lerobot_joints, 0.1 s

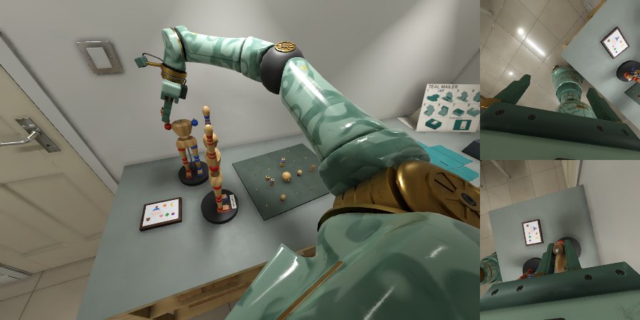R joints 115 34 -105 55 -84 89 -69, 658 -245 295, 19 37 -91, 87 -49 -1, 19. L joints 144 43 -110 108 162 -114 97, 418 200 380, 0 0 -100, 0 -100 0, 110. Torso joints 310. Base. Head -46 42. Camera 136 -60 552, 52 -53 -67, -72 -70 0
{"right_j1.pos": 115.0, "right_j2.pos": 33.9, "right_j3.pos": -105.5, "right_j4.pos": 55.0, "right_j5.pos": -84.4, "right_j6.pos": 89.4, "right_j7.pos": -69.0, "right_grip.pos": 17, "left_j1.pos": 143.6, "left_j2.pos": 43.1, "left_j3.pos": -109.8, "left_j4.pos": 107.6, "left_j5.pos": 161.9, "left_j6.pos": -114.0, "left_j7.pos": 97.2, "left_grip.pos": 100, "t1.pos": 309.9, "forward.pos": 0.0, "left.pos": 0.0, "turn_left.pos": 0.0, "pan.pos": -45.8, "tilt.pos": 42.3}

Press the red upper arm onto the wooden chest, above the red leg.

{"right_j1.pos": 114.2, "right_j2.pos": 34.0, "right_j3.pos": -105.3, "right_j4.pos": 55.2, "right_j5.pos": -84.4, "right_j6.pos": 88.4, "right_j7.pos": -68.7, "right_grip.pos": 0, "left_j1.pos": 143.5, "left_j2.pos": 43.1, "left_j3.pos": -109.8, "left_j4.pos": 107.6, "left_j5.pos": 161.9, "left_j6.pos": -114.0, "left_j7.pos": 97.2, "left_grip.pos": 100, "t1.pos": 309.9, "forward.pos": 0.0, "left.pos": 0.0, "turn_left.pos": 0.0, "pan.pos": -45.8, "tilt.pos": 42.3}
